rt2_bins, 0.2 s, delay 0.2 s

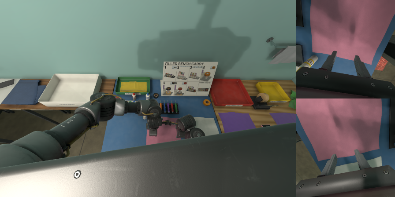R 277 -240 66, 1 0 -100, 98 -20 1, 52. L 311 -71 69, 0 0 -100, -98 19 0, 52. Camera 117 -10 845, 51 -7 -86, -14 -99 0

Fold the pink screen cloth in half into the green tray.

0 128 128 116 128 130 126 134 128 129 115 128 128 128 134
